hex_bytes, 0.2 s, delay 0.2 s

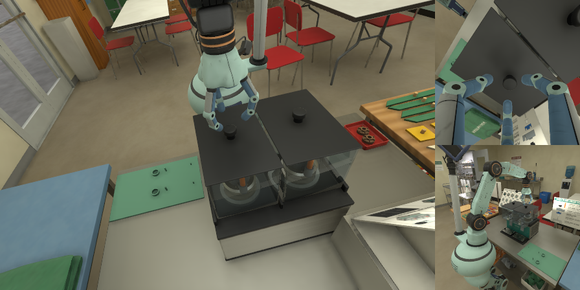R -19 293 384, 0 100 0, 40 0 -91, 58, tips 0 -37 147, 31 18 147, -32 18 147. Base. Camera 1418, -10 70 70, 99 15 0

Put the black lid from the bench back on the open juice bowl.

8F16326B680080080081A800800800800800800800800800800800800
